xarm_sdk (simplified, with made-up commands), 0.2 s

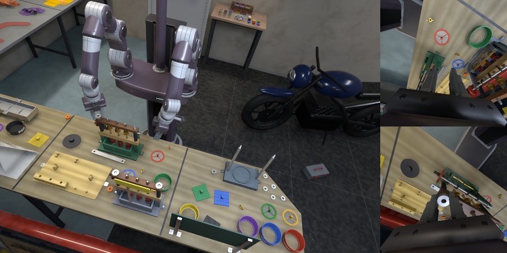R 367 -193 242, 1 0 -100, -68 74 0, 29. L 377 126 242, 7 -25 -97, 97 26 0, 30. Base. Camera 1014 337 1132, -64 -6 -77, -25 96 13
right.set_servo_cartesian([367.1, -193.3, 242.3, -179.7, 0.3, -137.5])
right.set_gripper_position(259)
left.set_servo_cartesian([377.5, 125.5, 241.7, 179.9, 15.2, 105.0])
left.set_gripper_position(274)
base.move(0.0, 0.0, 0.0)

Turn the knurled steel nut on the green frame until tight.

right.set_servo_cartesian([368.7, -192.3, 242.8, -180.3, 0.4, -164.5])
right.set_gripper_position(0)
left.set_servo_cartesian([377.7, 125.1, 241.6, 179.9, 15.1, 105.0])
base.move(0.1, 0.0, 0.0)
